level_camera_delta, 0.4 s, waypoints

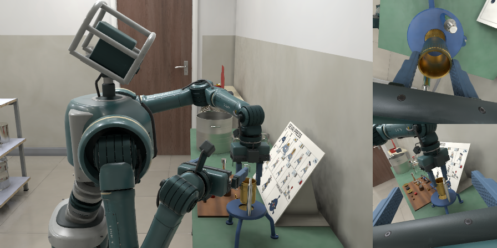R 84 332 842, 47 7 88, 88 3 -48, 110. L 192 464 1062, 0 100 0, 100 0 9, 49. Base. Camera 655, 0 26 97, 100 0 0

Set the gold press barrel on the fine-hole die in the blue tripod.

R500501500 L500502502500500500490 B500500500
